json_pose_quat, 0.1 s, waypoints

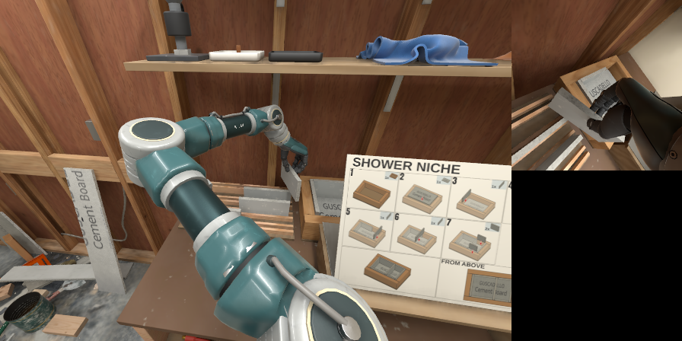R 213 -680 224, 0 0 -100, -74 -68 0, 9, tips 15 34 125, 21 58 126, 4 58 125, -12 55 122, -27 54 109. Base. Head -66 33. Camera 90 -87 600, 34 -76 -55, -91 -41 0
{"arm": {"position": [0.213, -0.680, 0.224], "rotation": [0.001, 0.916, -0.402, -0.001], "gripper": 0.009, "thumb": [0.015, 0.034, 0.125], "index": [0.021, 0.058, 0.126], "middle": [0.004, 0.058, 0.125], "ring": [-0.012, 0.055, 0.122], "little": [-0.027, 0.054, 0.109]}, "base": [0.000, 0.000, 0.000], "head": [-1.152, 0.576]}

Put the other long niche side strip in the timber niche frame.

{"arm": {"position": [0.164, -0.691, 0.224], "rotation": [0.001, 0.862, -0.507, -0.002], "gripper": 0.000, "thumb": [0.016, 0.043, 0.122], "index": [0.021, 0.053, 0.125], "middle": [0.004, 0.057, 0.125], "ring": [-0.013, 0.053, 0.122], "little": [-0.027, 0.055, 0.109]}, "head": [-1.136, 0.580]}
